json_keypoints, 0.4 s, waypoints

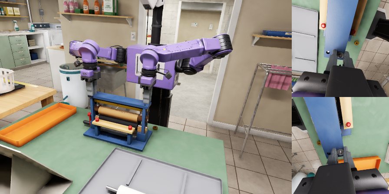R 512 -159 231, 0 0 -100, 100 7 0, 20. L 461 121 231, -1 0 -100, -100 -6 1, 20. Base. Camera 1192 385 586, -86 -32 -40, -37 93 6
{"right": {"points": [512.1, -158.8, 351.1, 492.5, -160.6, 231.1, 532.3, -158.0, 231.1]}, "left": {"points": [461.6, 121.0, 351.0, 440.9, 119.4, 231.2, 480.9, 121.9, 230.9]}, "base": [0.0, 0.0, 0.000]}

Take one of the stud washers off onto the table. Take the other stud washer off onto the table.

{"right": {"points": [508.8, -158.7, 378.9, 491.6, -160.4, 258.8, 526.4, -158.1, 258.9]}, "left": {"points": [457.4, 120.8, 380.0, 439.2, 119.3, 260.1, 474.1, 121.5, 259.9]}}
